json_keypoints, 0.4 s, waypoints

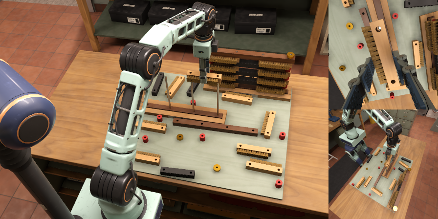R 609 -142 1106, -2 0 -100, 100 0 -2, 39. Base. Camera -403 -382 2131, 60 26 -76, 27 -96 -11
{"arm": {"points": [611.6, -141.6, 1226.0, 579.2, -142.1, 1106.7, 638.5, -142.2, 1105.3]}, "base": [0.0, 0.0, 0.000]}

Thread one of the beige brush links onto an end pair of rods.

{"arm": {"points": [611.9, -141.9, 1141.2, 584.1, -142.5, 1021.8, 634.2, -142.5, 1020.7]}, "base": [-0.1, 0.1, 0.000]}
